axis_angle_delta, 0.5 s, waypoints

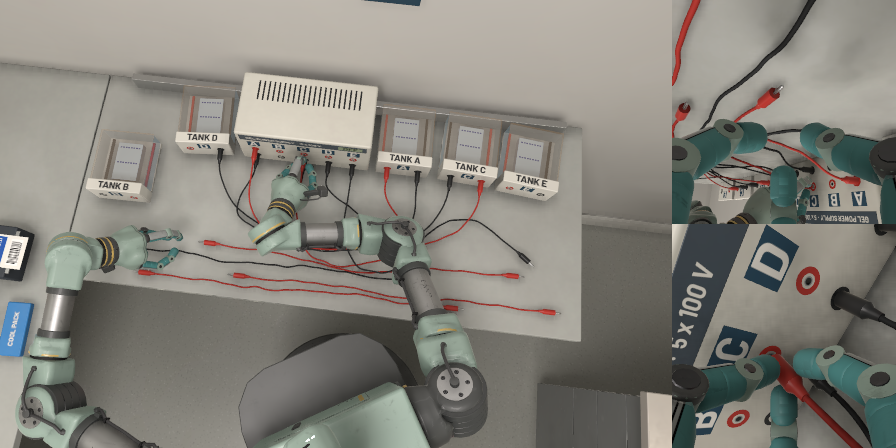R 633 -158 73, 69 -55 -47, -37 29 -88, 13, tips 0 -12 144, 15 7 147, -14 8 146. L 571 190 85, 4 -64 -77, 85 43 -32, 25, tips 0 20 147, 18 -10 146, -18 -11 147. Base. Camera 187 -57 1242, 23 -10 -97, -39 -92 0

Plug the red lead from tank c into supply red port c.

right position: -1.6 0.8 0.2; rotation: -0.24 -0.30 0.92 8.8; gripper: 1.0; thumb: 0.0 1.9 -1.0; index: -2.9 -1.5 -2.0; middle: 2.7 -1.6 -1.9
left position: 0.0 0.1 0.1; thumb: 0.0 0.0 0.0; index: 0.0 0.0 0.0; middle: -0.1 0.0 0.0
base: 0.0 0.0 0.0
